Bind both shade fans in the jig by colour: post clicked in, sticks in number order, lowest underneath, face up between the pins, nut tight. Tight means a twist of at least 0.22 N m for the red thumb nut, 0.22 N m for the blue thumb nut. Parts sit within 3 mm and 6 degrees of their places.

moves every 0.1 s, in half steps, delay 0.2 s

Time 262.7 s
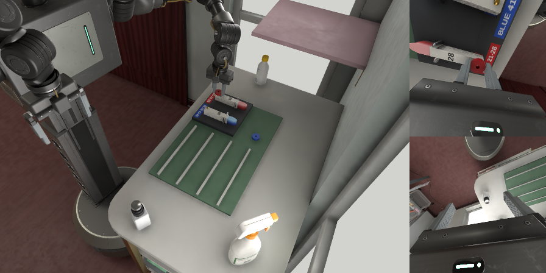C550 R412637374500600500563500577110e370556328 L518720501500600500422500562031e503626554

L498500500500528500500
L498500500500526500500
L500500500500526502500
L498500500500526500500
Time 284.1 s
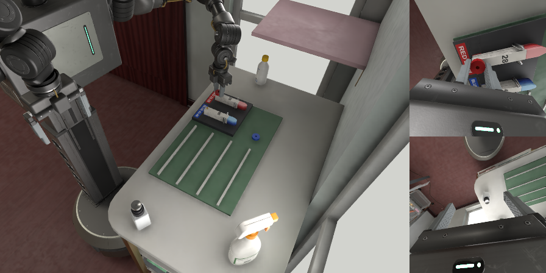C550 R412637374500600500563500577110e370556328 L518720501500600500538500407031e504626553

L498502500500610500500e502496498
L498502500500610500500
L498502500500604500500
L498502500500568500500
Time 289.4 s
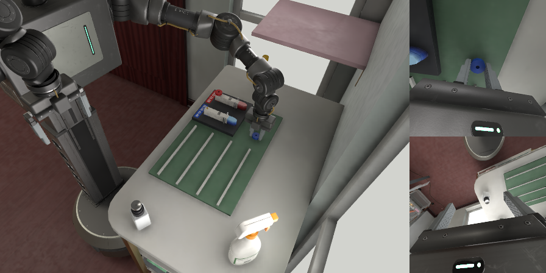C550 R412637374500600500563500577110e370556328 L555728446500600500585500448031e520632489

L424452550500414500500e503462596
L407472559498406502500e499466594
L397488565498404504500e492474590
L393500567500406504500e488490581
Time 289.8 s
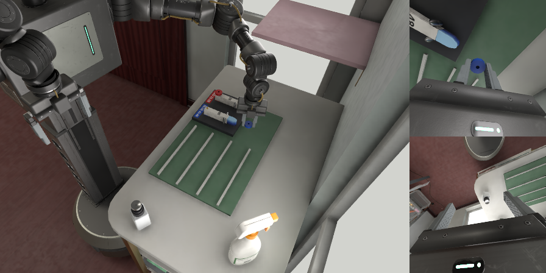C550 R412637374500600500563500577110e370556328 L542717454502600500600498499031e521625509

L393502567500404502500
L397502563500404502500e483498567
L407500559500406502500e485494555
L424500546500416502500e488498539
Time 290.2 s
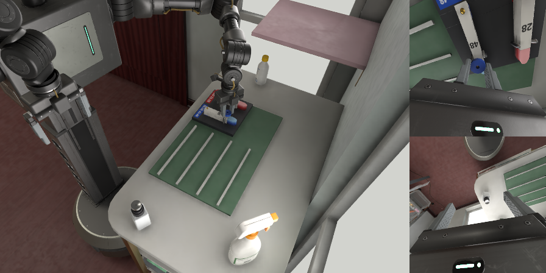C550 R412637374500600500563500577110e370556328 L520716468501600500577499564031e517624525

L446502535500432502500e489504529
L469506520500458502500
L486510507500480502500
L496508502
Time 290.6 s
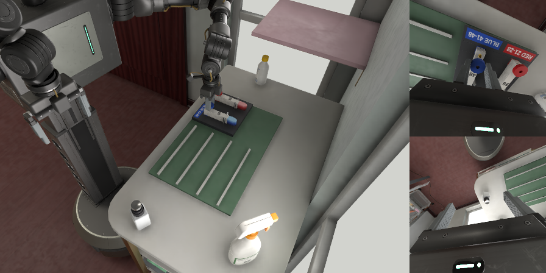C550 R412637374500600500563500577110e370555328 L506716477501600500531500595031e515624532

hold
hold
hold
L498502500
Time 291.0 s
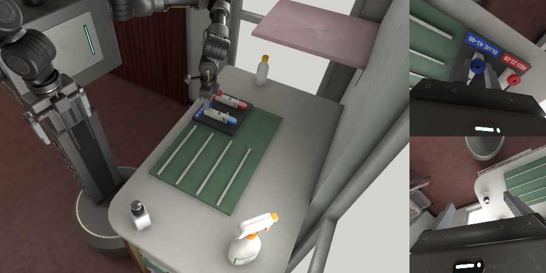C550 R412637374500600500563500577110e370555328 L505717477500600500526500597031e515625532

L498504500
L498506500
L500508500
L500508500
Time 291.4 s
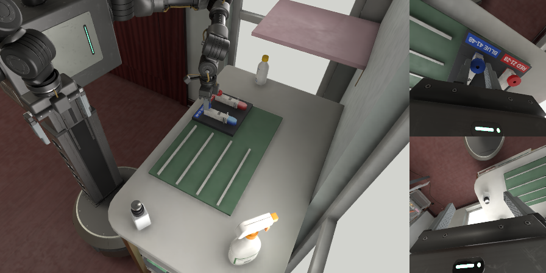C550 R412637374500600500563500577110e370555328 L505718477500600500526500597031e515625531

L500506500
hold
hold
hold
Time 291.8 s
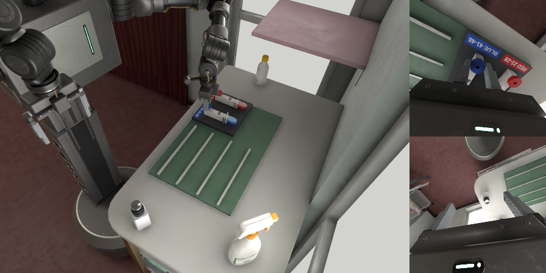C550 R412637374500600500563500577110e370555328 L505719477500600500526500597031e515626531

L500506500500548500500
L500504500500596500500
L500504500500614500500
L500504500500618500500
L500504500500618500500
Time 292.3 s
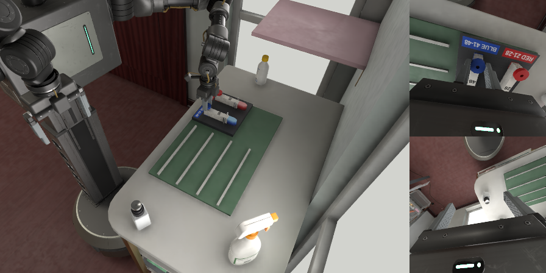C550 R412637374500600500563500577110e370556328 L505719478500600500565500576031e515626532

L498504500500616500500e502496496
L498504498500618500500
L498504498500618500500
L498504498500618500500
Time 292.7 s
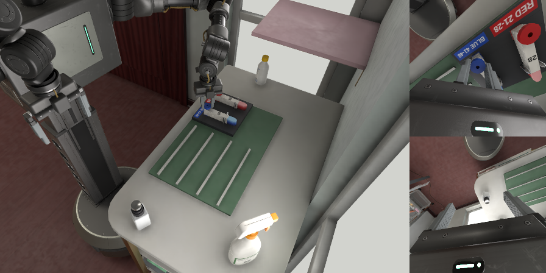C550 R412637374500600500563500577110e370556329 L505719478500600500600500501031e515625531

L498504498500620500500
L498504498500618500500e502496498
L498504500500618500500
L498504500500618500500
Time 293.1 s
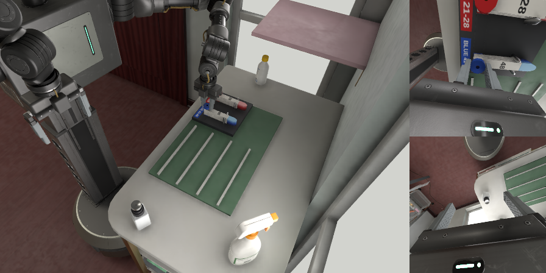C550 R412637374500600500563500577110e370556329 L505719478500600500565500424031e515625531

L498502500500618500500
L498502500500618500500e502494498
L498502500500618500500
L498502500500620500500
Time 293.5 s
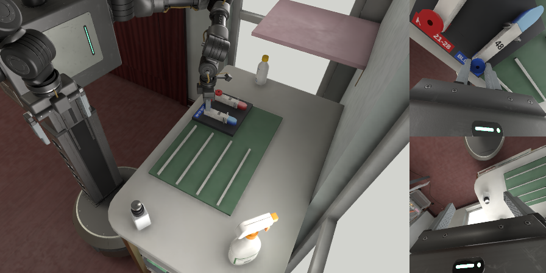C550 R412637374500600500563500577110e370556329 L505719477500600500485500401031e516625531

L498502500500618500500
L498502500500616500500
L498502500500618500500e502492498
L498502500500618500500
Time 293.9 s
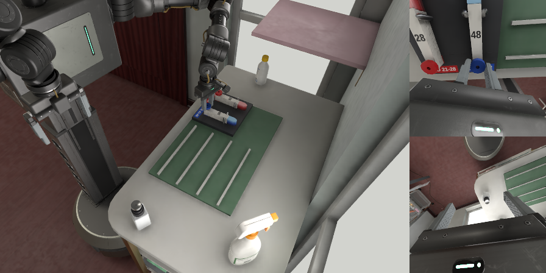C550 R412637374500600500563500577110e370556329 L505719477500600500415500447031e516625531

L498502500500618500500
L498502500500618500500
L498502500500618500500
L498502500500616500500
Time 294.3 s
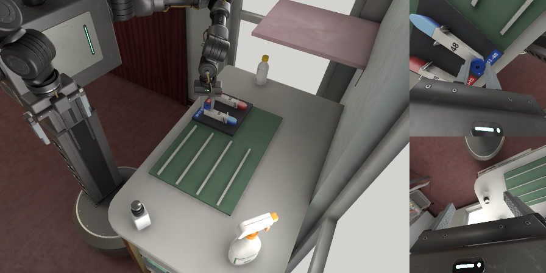C550 R412637374500600500563500577110e370556328 L505719477500600500405500531031e516624530

L500502500500612500500e502492498
L500500500500576500500
L500500500500538500500
L500500500500520500500
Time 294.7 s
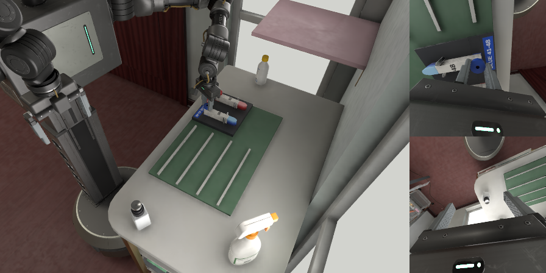C550 R412637374500600500563500577110e370555328 L505719477500600500456500590031e516623530

L500500500500516500500
L500500500500516500500
L500500500500516500500
L500500500500516500500
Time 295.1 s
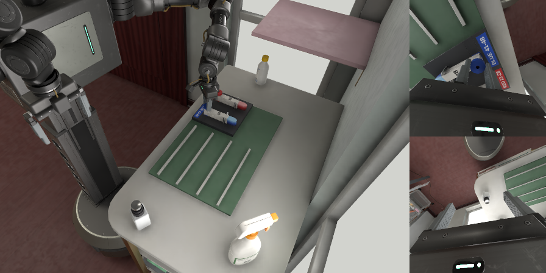C550 R412637374500600500563500577110e370555328 L505719477500600500471500596031e516623530

L500500500500516500500
L500500500500516500500
L500500500500516500500
L500500500500516500500
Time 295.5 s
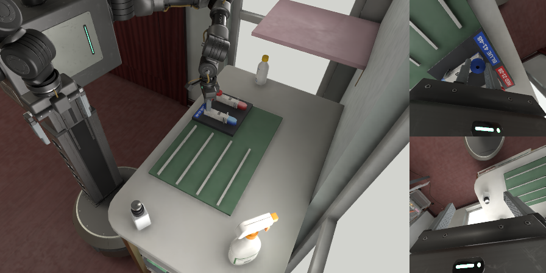C550 R412637374500600500563500577110e370555328 L505719477500600500483500599031e516623530

L500500500500516500500
L496502494498516500500e505480484
Re500502500 L496502494500516500500e516440461
L498500500500512500500e514430457
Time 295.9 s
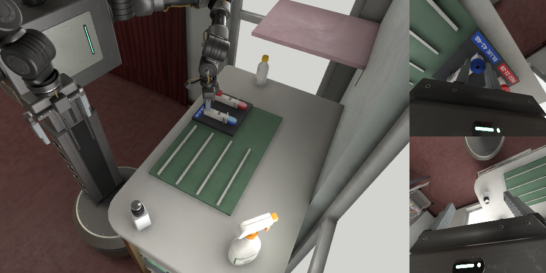C550 R412637374500600500563500577110e371555328 L505719477500600500495500600031e516621529

L500500500
L500500500500502500500
hold
hold
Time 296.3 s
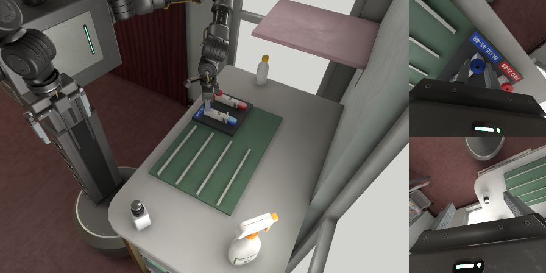C550 R412637374500600500563500577110e371556328 L505719477500600501501499600031e518612524

L500500500500500500510
L500500500500500500509
hold
hold
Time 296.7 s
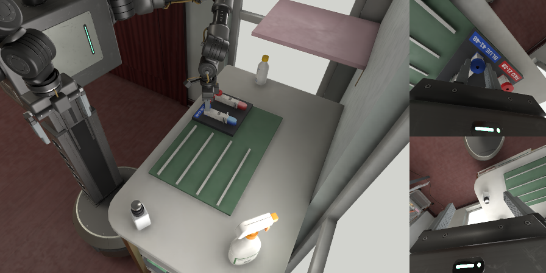C550 R412637374500600500563500577110e371556328 L505719477500600500502500600031e518612524

hold
hold
hold
hold
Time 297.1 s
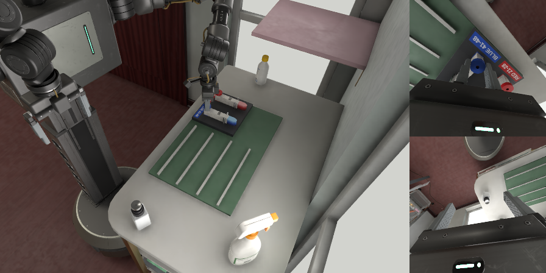C550 R412637374500600500563500577110e371556328 L505719478500600500502500600039e518612524

L498500498500474500500e498512506
L498500500500428500500e495530520
L500500502500396500500
L500500500500386500500
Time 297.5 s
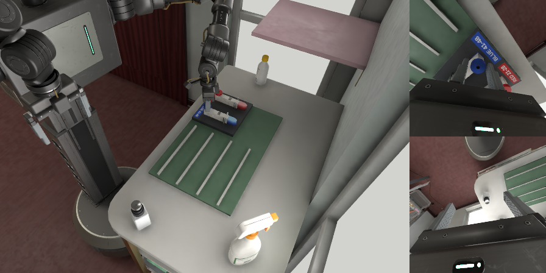C550 R412637374500600500563500577110e370556328 L504719477500600500478500598040e518615526

L500500500500384500500
L500500498500384500500
L500500500500382500500e500502504
L500500500500382500500
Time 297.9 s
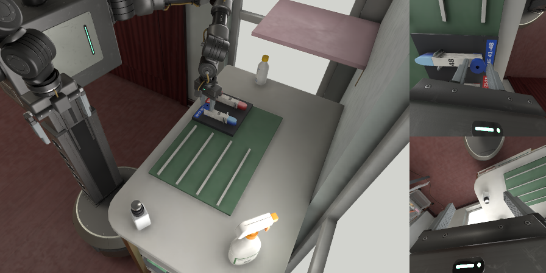C550 R412637374500600500563500577110e370556328 L505719477500600500412500548040e517618527

L500498500500384500500
L500500500500384500500e500502500
L500500500500382500500
L500500500500384500500
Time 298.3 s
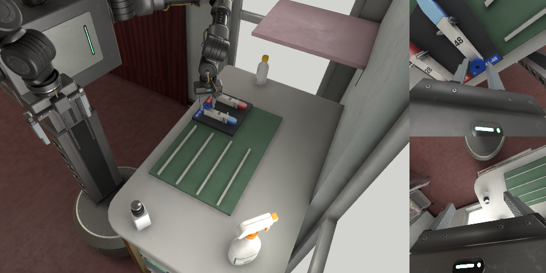C550 R412637374500600500563500577110e371556328 L505719477500600500407500464040e517618528

L498500500500384500500e500502504
L498498500500384500500
L500498500500384500500
L500500500500384500500e500500498
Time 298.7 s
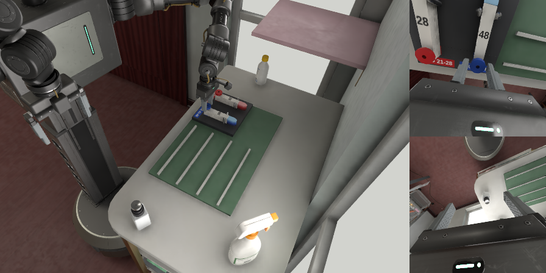C550 R412637374500600500563500577110e370556328 L505719477500600500467500406040e517619528

L500500500500384500500
L500500498500384500500
L500500500500384500500
L500500500500384500500e500500498
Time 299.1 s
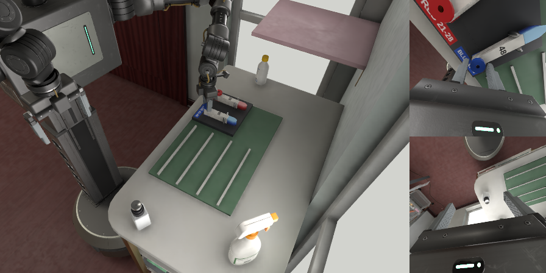C550 R412637374500600500563500577110e370556328 L505719477500600500550500413040e517620529

L500500500500384500500
L500498500500384500500
L498500500500384500500
L500500500500384500500e500502498
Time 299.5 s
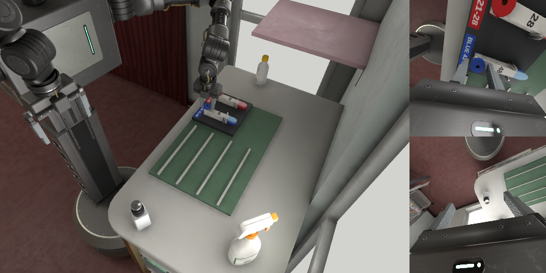C550 R412637374500600500563500577110e371556328 L505719477500600500598500482040e517620529

L500500500500384500500
L500498500498384500500
L500498500498384500500e498500502
L500500500500384500500
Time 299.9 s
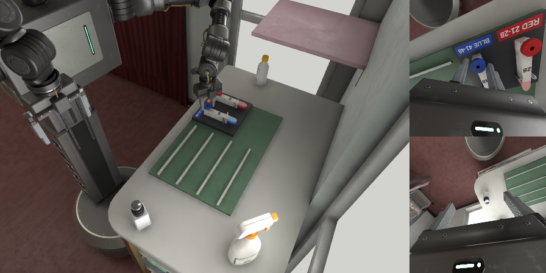C550 R412637374500600500563500577110e370556328 L505719477500600500578500563040e516621529

L500500500500410500500
L500500500500456500500
hold
hold
